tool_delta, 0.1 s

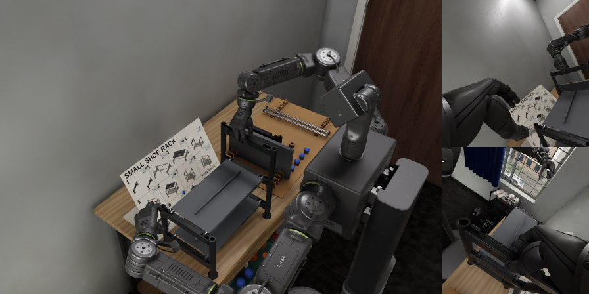R 98 1056 1222, 27 96 1, -60 17 -78, 15, tips 13 25 105, 19 53 106, 3 53 105, -8 34 55, -18 33 50. L -169 1009 822, 20 75 63, 26 58 -77, 41, tips 9 -5 104, 18 -59 105, 3 -59 105, -8 -34 56, -18 -33 50. Base. Camera 1407, 0 67 74, 100 0 0

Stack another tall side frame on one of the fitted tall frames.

R499500501500500500485t501519494i499490497m501492496r500500500l501500499 L500500500500500500501t500499500i500500499m500499500r499500500l500500500 B500500500
